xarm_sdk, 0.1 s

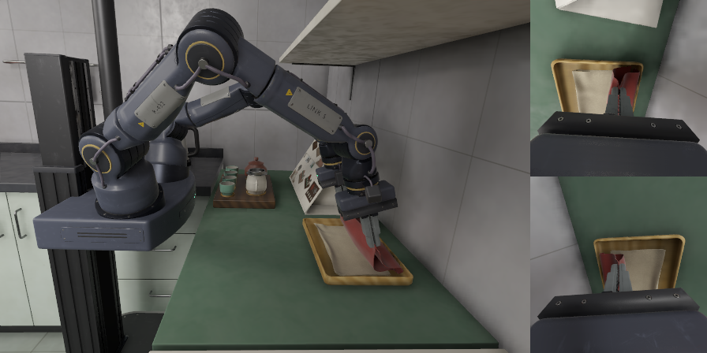R 632 -287 84, 30 1 -95, -95 -1 -30, 2. L 629 -77 83, 30 0 -95, 95 2 30, 2. Base. Camera 375 -870 386, 3 96 -27, 100 -2 4
right.set_servo_cartesian([631.6, -287.5, 83.9, -162.4, 0.2, -89.4])
right.set_gripper_position(17)
left.set_servo_cartesian([629.1, -77.3, 82.8, 162.6, 0.6, 91.2])
left.set_gripper_position(16)
base.move(0.0, 0.0, 0.0)

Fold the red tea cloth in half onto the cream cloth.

right.set_servo_cartesian([609.2, -287.7, 64.6, -164.6, 0.2, -89.4])
right.set_gripper_position(15)
left.set_servo_cartesian([606.5, -77.7, 63.7, 165.0, 0.6, 91.2])
left.set_gripper_position(0)
base.move(0.0, -0.1, 0.0)
